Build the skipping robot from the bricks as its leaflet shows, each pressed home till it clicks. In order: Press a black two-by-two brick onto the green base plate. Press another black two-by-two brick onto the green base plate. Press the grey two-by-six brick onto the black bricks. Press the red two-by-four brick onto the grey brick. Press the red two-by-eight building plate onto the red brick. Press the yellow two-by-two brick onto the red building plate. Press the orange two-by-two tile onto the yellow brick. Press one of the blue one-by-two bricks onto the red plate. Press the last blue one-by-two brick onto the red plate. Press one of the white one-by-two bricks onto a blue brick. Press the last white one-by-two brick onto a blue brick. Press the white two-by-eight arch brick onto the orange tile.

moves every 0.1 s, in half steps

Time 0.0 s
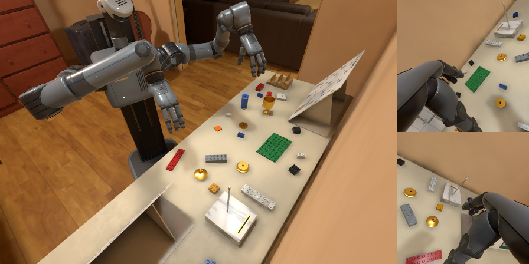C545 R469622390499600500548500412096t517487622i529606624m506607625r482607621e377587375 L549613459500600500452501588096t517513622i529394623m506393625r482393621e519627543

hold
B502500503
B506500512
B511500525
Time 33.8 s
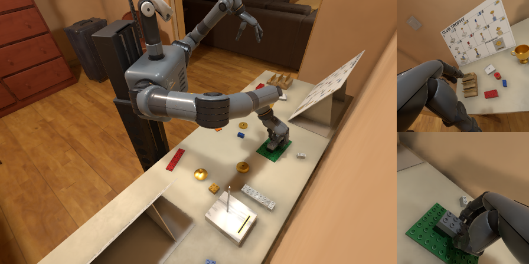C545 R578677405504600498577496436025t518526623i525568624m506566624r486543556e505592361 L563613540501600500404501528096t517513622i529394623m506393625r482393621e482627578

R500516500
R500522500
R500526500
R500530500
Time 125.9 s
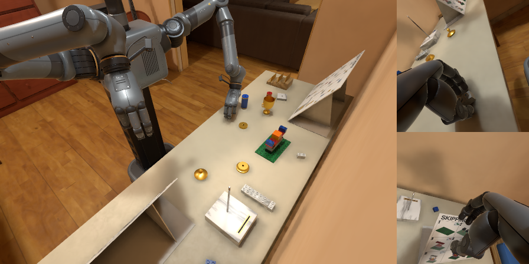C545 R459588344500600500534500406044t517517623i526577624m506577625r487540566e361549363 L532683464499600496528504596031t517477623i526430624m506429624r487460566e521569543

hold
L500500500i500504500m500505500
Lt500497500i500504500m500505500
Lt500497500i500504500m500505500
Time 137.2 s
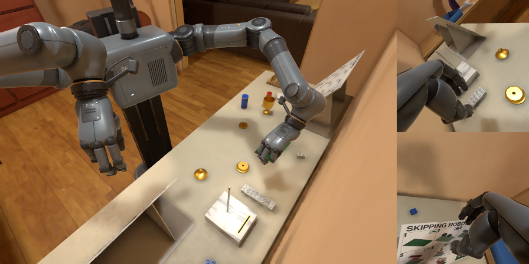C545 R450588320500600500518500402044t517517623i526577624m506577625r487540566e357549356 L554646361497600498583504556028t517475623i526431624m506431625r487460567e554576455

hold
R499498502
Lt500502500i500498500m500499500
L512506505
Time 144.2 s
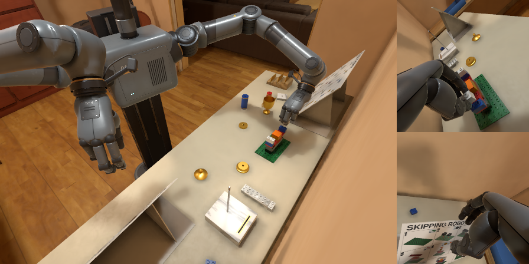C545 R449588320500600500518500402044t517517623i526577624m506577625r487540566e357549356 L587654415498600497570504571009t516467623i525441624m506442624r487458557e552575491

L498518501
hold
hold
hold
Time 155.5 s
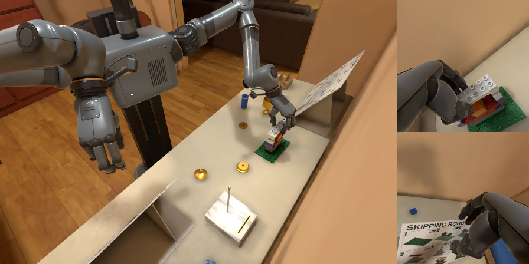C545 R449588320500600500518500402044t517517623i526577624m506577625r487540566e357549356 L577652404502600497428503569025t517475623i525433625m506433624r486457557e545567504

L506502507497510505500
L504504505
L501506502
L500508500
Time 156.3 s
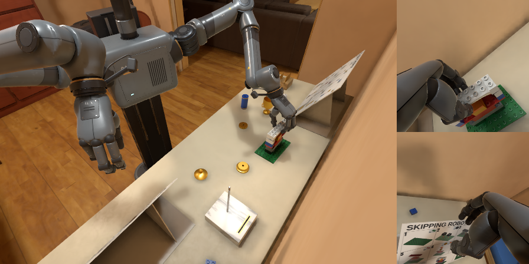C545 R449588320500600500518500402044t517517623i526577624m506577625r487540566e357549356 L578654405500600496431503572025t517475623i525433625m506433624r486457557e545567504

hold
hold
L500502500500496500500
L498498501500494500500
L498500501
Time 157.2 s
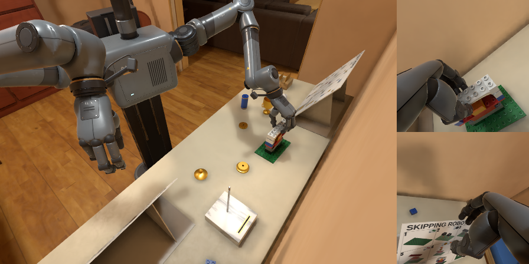C545 R449588320500600500518500402044t517517623i526577624m506577625r487540566e357549356 L577654405500600496429503570025t517475623i525433625m506433624r486457557e545567504

L500510500
L500512500
L498514501
hold
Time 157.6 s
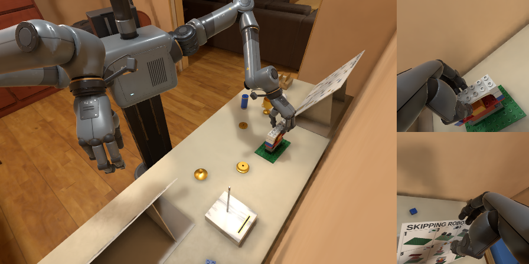C545 R449588321500600500518500402044t517517623i526577624m506577625r487540566e357549356 L577655405501600495429504570025t517474623i525433625m506433624r486457557e545567504

L500512500
hold
hold
L499504498t503481495i499511497m500508497
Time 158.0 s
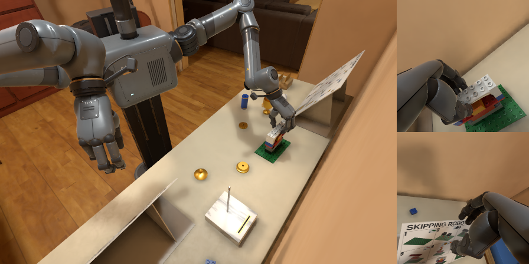C545 R449588320500600500518500402044t517517623i526577624m506577625r487540566e357549356 L577655405501600496429504570025t517475623i525433625m506433624r486457557e545567503

L499500496500500500500t500501500i500501500m500501500
Li500499500m500499500
L498498499t500501500i500498500m500498500
L498484501i500498500m500498500
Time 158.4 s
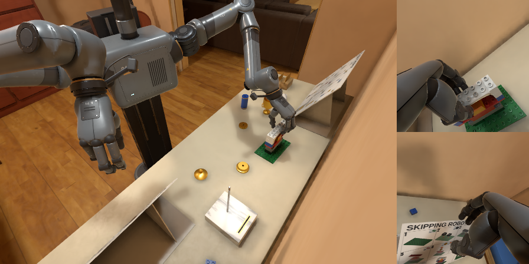C545 R449588320500600500518500402044t517517623i526577624m506577625r487540566e357550356 L577655404500600496429503570030t516478623i526431625m506431624r486457557e545567503

L500466500t500501500i500497500m500498500
L500444500t500507500i501492500m500492500r500501504
L499428498502500499500m500493500r500501505
L500416500506500500500t500504500r500501505
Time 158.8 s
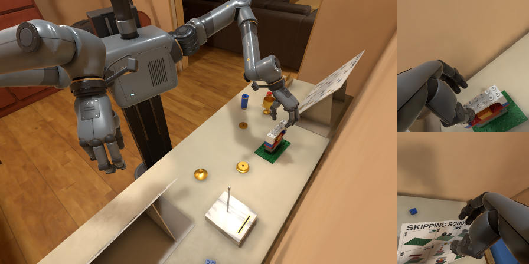C545 R449588320500600500518500402044t517517623i526577624m506577625r487540566e357549356 L577642404501600496429503570043t516484623i526424625m506424624r487458561e543565507

L500412500507500502500r500501505
L498424499r500501504
L499444498504500501500r500501503
L500470500
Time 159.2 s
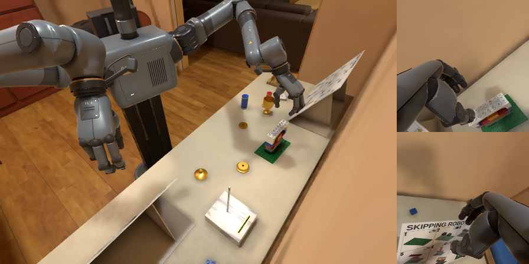C545 R449588320500600500518500402044t517517623i526577624m506577625r487540566e357549356 L577627404500600500429500570044t516484623i526423625m506423624r487460566e540564510

L500490500r500500501
Lr500500501
hold
hold
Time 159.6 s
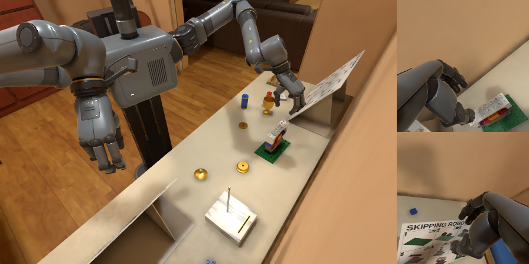C545 R449588320500600500518500402044t517517623i526577624m506577625r487540566e357549356 L577627404500600500429500570044t516484623i526423625m506423624r487460567e540563510

hold
hold
hold
hold
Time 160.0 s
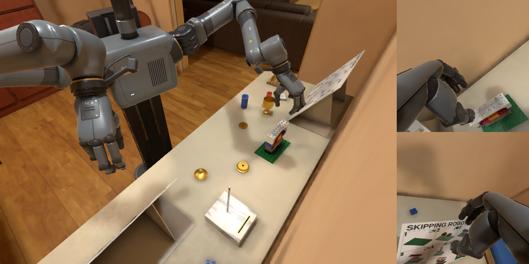C545 R449588320500600500518500402044t517517623i526577624m506577625r487540566e357549356 L577627404500600500429500570044t516484623i526423625m506423624r487460567e540563510

done
